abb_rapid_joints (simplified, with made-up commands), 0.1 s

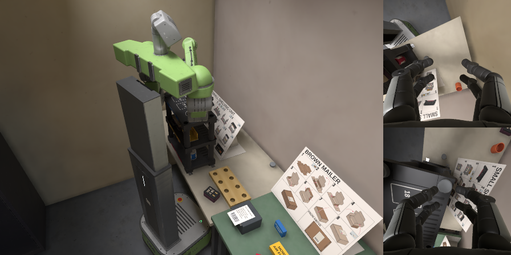R joints -55 36 72 8 67 -156 122, 394 245 1176, 0 0 -100, 100 -1 0, 32, tips 18 -24 147, 18 24 147, -18 24 147, -18 -24 147. L joints 47 -1 88 29 112 157 -65, 394 534 1090, 0 0 -100, 64 77 0, 55, tips 18 36 147, 18 -35 147, -18 -35 146, -18 36 147. Torso joints 794. Base. Camera -580 -964 2022, 49 61 -62, 77 -64 -3
T_ROB_R: MoveAbsJ [-54.5,35.6,71.8,8.5,66.5,-155.6,121.7], v10, fine, tool0;
T_ROB_R: g_MoveTo 32.2;
T_ROB_R: Set_thumb [18.4,-24.2,146.7];
T_ROB_R: Set_index [18.4,24.1,146.8];
T_ROB_R: Set_middle [-18.4,24.2,146.8];
T_ROB_R: Set_ring [-18.4,-24.0,146.7];
T_ROB_L: MoveAbsJ [46.8,-1.0,88.2,29.2,111.6,157.5,-64.9], v10, fine, tool0;
T_ROB_L: g_MoveTo 55.0;
T_ROB_L: Set_thumb [18.3,35.7,146.8];
T_ROB_L: Set_index [18.4,-35.3,146.7];
T_ROB_L: Set_middle [-18.4,-35.2,146.3];
T_ROB_L: Set_ring [-18.4,35.8,146.6];
Set_torso [794.5];
Set_base [0.0,0.0,0.0];

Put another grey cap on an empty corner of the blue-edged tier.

T_ROB_R: MoveAbsJ [-49.8,25.8,80.7,10.3,68.1,-157.6,115.6], v400, fine, tool0;
T_ROB_R: g_MoveTo 38.3;
T_ROB_R: Set_thumb [18.4,-27.0,146.7];
T_ROB_R: Set_index [18.4,27.3,146.8];
T_ROB_R: Set_middle [-18.4,26.4,146.8];
T_ROB_R: Set_ring [-18.4,-27.0,146.7];
T_ROB_L: MoveAbsJ [41.0,-1.8,89.0,29.2,111.3,157.8,-65.0], v300, fine, tool0;
T_ROB_L: g_MoveTo 55.6;
T_ROB_L: Set_thumb [18.3,35.6,146.8];
T_ROB_L: Set_index [18.4,-35.6,146.7];
T_ROB_L: Set_middle [-18.4,-35.5,146.4];
T_ROB_L: Set_ring [-18.4,36.1,147.0];
